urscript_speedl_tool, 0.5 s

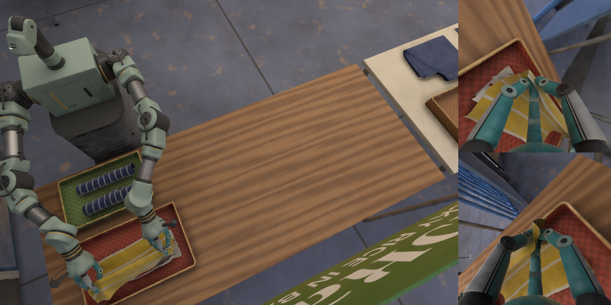R -476 1065 -99, 33 61 -72, -50 76 42, 2, tips 0 -5 148, 8 7 148, -8 7 148. L -237 1068 29, 31 67 -68, 28 -75 -60, 0, tips 0 9 148, 3 -6 149, -7 -5 148. Base. Camera 1203, 0 93 37, 100 -1 0

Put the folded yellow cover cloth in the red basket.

speedl(in_tool([-0.010, 0.044, 0.024, -0.11, -0.10, -0.05]), a=5) # right
rq_move(219) # right
set_thumb([0.000, 0.000, 0.000]) # right
set_index([0.000, 0.000, 0.000]) # right
set_middle([0.000, 0.000, 0.000]) # right
speedl(in_tool([-0.006, -0.056, 0.012, 0.18, 0.06, -0.05]), a=5) # left
rq_move(214) # left
set_thumb([0.000, 0.000, 0.000]) # left
set_index([0.000, 0.000, 0.000]) # left
set_middle([0.000, 0.000, 0.000]) # left
set_base([0.000, 0.000, 0.000])
